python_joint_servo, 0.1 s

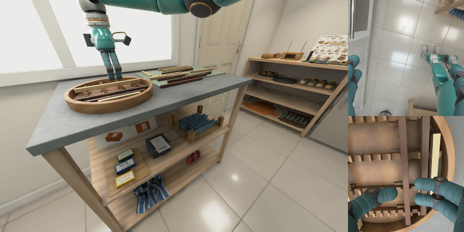R joints 83 36 -50 51 -109 98 38, 615 -216 82, 0 -1 -100, -98 19 0, 21, tips 0 -19 129, 12 19 131, -12 18 130. L joints 61 101 -18 110 -64 114 -52, 320 403 312, 0 -1 -100, 0 -100 1, 126, tips 0 75 145, 12 -74 147, -12 -74 147. Torso joints 480. Base. Head -46 33. Camera 170 -64 195, 59 -61 -54, -72 -70 0
right.servo_j([1.442, 0.636, -0.868, 0.889, -1.908, 1.717, 0.670])
right.gripper.move(0.021)
right.move_thumb(0.000, -0.019, 0.129)
right.move_index(0.012, 0.019, 0.131)
right.move_middle(-0.012, 0.018, 0.130)
left.servo_j([1.065, 1.764, -0.308, 1.921, -1.115, 1.998, -0.914])
left.gripper.move(0.126)
left.move_thumb(0.000, 0.075, 0.145)
left.move_index(0.012, -0.074, 0.147)
left.move_middle(-0.012, -0.074, 0.147)
torso.move(0.480)
base.move(0.000, 0.000, 0.000)
head.move(-0.800, 0.567)

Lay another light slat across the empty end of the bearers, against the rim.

right.servo_j([1.450, 0.639, -0.866, 0.889, -1.904, 1.726, 0.670])
head.move(-0.799, 0.567)
